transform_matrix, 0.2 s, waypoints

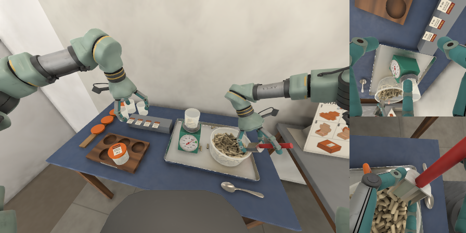R 415 -368 956, -45 -49 -75, -73 68 -1, 88, tips 0 -11 147, 67 40 145, -53 42 145. L 513 179 1070, 16 -7 -98, 80 60 9, 96, tips 0 56 146, 48 -28 146, -49 -28 146. Base. Head 0 40. Camera 110 -2 1369, 76 0 -65, 0 -100 0
right matrix: -0.511 -0.734 -0.447 0.415 -0.543 0.679 -0.494 -0.368 0.666 -0.010 -0.746 0.956; gripper: 0.088; thumb: 0.000 -0.011 0.147; index: 0.067 0.040 0.145; middle: -0.053 0.042 0.145
left matrix: -0.584 0.796 0.160 0.513 0.797 0.600 -0.069 0.179 -0.150 0.087 -0.985 1.070; gripper: 0.096; thumb: 0.000 0.056 0.146; index: 0.048 -0.028 0.146; middle: -0.049 -0.028 0.146
base: 0.000 0.000 0.000
head: 0.000 0.699

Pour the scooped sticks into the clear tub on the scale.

right matrix: -0.504 -0.743 -0.440 0.448 -0.551 0.669 -0.499 -0.343 0.665 -0.008 -0.747 0.877; gripper: 0.074; thumb: 0.000 0.012 0.133; index: 0.066 0.031 0.146; middle: -0.048 0.021 0.147
left matrix: -0.585 0.796 0.159 0.513 0.797 0.599 -0.068 0.181 -0.149 0.087 -0.985 1.069; gripper: 0.097; thumb: 0.000 0.057 0.146
base: 0.000 0.000 -0.001
head: 0.001 0.699
